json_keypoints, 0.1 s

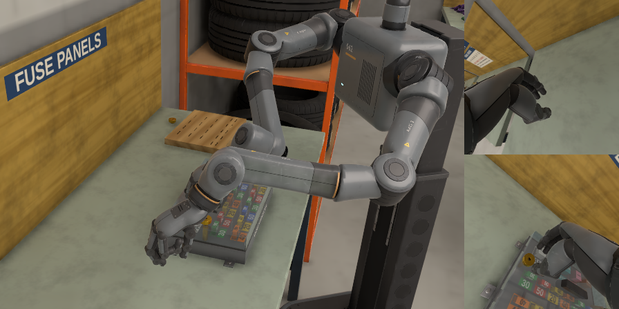R 588 142 133, 0 0 -100, 84 -54 0, 33, tips 16 21 124, 26 70 124, 6 70 125, -13 41 60. L 713 359 168, -1 1 -100, -100 -6 1, 30, tips 17 -24 124, 26 -70 125, 6 -70 124, -13 -40 67. Base. Camera 884 1236 872, -28 -84 -46, -96 28 5
{"right": {"points": [588.0, 141.6, 252.9, 566.1, 156.0, 132.8, 610.6, 127.8, 132.9], "thumb": [16.1, 20.9, 123.9], "index": [25.7, 70.3, 124.5], "middle": [5.6, 69.9, 124.8], "ring": [-13.3, 41.3, 60.1]}, "left": {"points": [714.5, 357.4, 288.2, 688.4, 357.0, 168.4, 738.5, 360.0, 168.0], "thumb": [16.9, -23.5, 123.6], "index": [25.7, -70.4, 124.7], "middle": [5.6, -70.1, 124.2], "ring": [-13.1, -40.3, 66.6]}, "base": [0.0, 0.0, 0.000]}

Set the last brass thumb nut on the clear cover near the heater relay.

{"right": {"points": [583.8, 94.8, 263.6, 559.7, 109.2, 143.6, 608.7, 81.0, 143.7], "thumb": [17.0, 19.7, 123.1], "index": [25.6, 72.4, 124.4], "middle": [5.6, 73.3, 124.0], "ring": [-13.4, 40.6, 64.3]}, "left": {"points": [714.6, 356.3, 288.2, 688.2, 356.0, 168.5, 738.7, 359.1, 168.0], "thumb": [17.0, -23.2, 123.6], "index": [25.4, -70.6, 124.8], "middle": [5.6, -70.3, 124.3], "ring": [-13.1, -40.3, 66.7]}}
